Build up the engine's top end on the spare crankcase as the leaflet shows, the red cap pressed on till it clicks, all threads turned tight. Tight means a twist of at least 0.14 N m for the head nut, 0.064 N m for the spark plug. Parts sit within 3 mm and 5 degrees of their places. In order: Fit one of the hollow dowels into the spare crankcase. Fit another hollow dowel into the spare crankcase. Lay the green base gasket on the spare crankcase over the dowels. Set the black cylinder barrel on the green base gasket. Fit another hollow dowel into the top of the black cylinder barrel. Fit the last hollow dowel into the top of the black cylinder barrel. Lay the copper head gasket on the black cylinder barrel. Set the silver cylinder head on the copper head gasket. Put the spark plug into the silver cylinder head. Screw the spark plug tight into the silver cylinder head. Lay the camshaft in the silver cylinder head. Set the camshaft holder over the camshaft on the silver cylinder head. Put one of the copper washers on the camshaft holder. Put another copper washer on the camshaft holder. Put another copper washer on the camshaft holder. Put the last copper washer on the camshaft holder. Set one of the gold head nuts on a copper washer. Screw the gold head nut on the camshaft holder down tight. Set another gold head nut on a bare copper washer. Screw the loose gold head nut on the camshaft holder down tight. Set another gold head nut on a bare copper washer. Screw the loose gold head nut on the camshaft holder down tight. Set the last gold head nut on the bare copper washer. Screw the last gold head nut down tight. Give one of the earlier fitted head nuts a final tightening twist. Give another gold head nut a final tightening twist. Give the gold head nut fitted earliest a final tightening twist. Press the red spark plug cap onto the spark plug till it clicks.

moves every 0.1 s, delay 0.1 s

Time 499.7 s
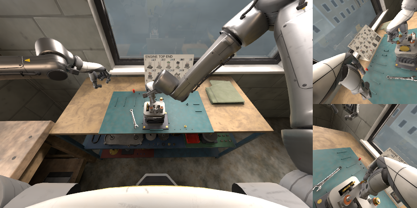C550 R492615357498600503448497586001t517537623i519563624m507547571r490544563e574506328 L428594364500600500442500419013t516470623i518428624m507453580r489456571e356524279 E500550

R504499500500449501500t500499500
R503499500500449500500i500501500
R501499500500449500500t500497500i500503500
R500499499499449501500i499503499e498523509
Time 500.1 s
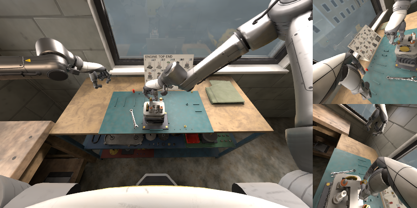C550 R491615357498600502404497529004t517536623i519565623m507547572r490543564e581512328 L427594364500600500442500419013t516470623i518428624m507453580r489456571e355524278 E500550

R500499499499450501500t501503500i500499501m500500508r500500507
R502500500499450500500t501503499i500498500
R501499499499456500500t501506498i501495499m500501504r500500504
R501499499499490500500t501507497i501494496m500500497r500501497
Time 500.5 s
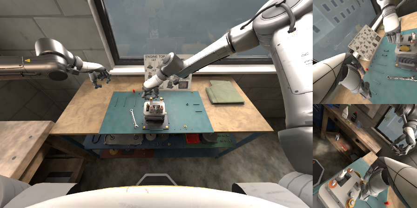C550 R491615357496600499412497452003t517536622i519565624m507547579r490543571e574520332 L427594364500600500442500419013t516470623i518428624m507453580r489456571e355524278 E500550

R501499499499528500500t500507498i501493497r500500497
R502498498499547500500t500506499i500495498m500500497r500500497
R503498497500550500500t500506499i501495499m500500497r500500497
R502499497500550500500t500507498i501495498m500500497
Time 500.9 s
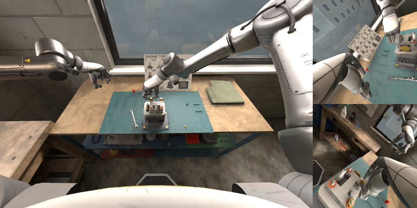C550 R491615357497600499400497495001t518538622i519563623m507547575r490543567e581514329 L428594364500600500442500419013t516470623i518428624m507453580r489456571e355524278 E500550

R500499498501551500500t500507498i501493498m500500497r500500497
R500499498501551500500t500507498m500500497r500501497
R501499498501551500500t500507498i501494498m500500497e473484499
R501499498501550500500t500508498m500500497r500501498
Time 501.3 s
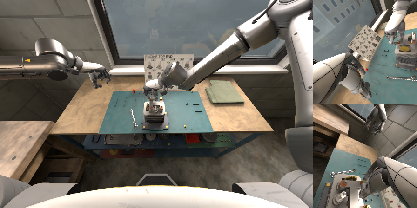C550 R491615357497600501423497563000t518538622i519562623m507547571r490544563e576507327 L427594364500600500442500419013t516470623i518428624m507453580r489456571e355524278 E500550

R501499498501544499500t500506498i501496498e468496504
R500499498501509499500t500502499i500499499m500500501r500499500
R500499499501472499500t500499500i499500500m500500502r500499501
R502500500501454500500i500501500
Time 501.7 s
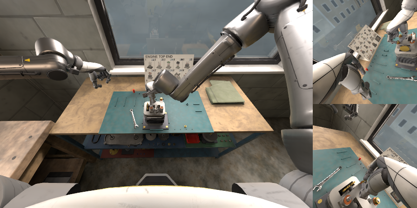C550 R492615357498600502448497585001t517537622i519563623m507547570r490544562e575508328 L428594364500600500442500419013t516470623i518428624m507453580r489456571e356524279 E500550

R503499500501450500500t500499500i500501500r500500501
R502499500500449501500i500501500
R500499500499449501500t500497500i500502500
R500500499499449500500t500496499i500503499e492518509
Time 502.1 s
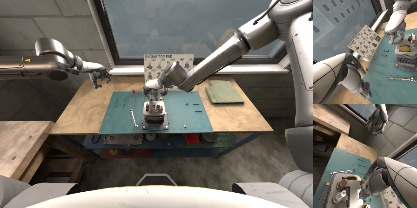C550 R491615357497600502404497529004t517536622i519565624m507547571r490544563e581512328 L427593364500600500442500419013t516470623i518428624m507453580r489456571e355524278 E500550

R500499499499449500500t500502500i500499500m499500509r500499508
R501499499499450500500t500502500i500498500
R501499499499456501500t501506499i501495499m500501506r500500505e469516511
R501499499499490500500t500501500i500499500m500501502r500501502
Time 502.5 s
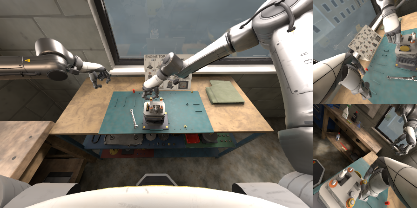C550 R491615357497600500409497458004t517536622i519566624m507546579r490543570e573519332 L427594364500600500442500419013t516470623i518428624m507453580r489456571e355524278 E500550

R500499498499527500500t501503500
R502499497500547500500t500502500i500498499
R503498497500551500500t501506499i501495498m500500498r500500498
R501498498500551501500t500507498i501493497m500500496r500500497
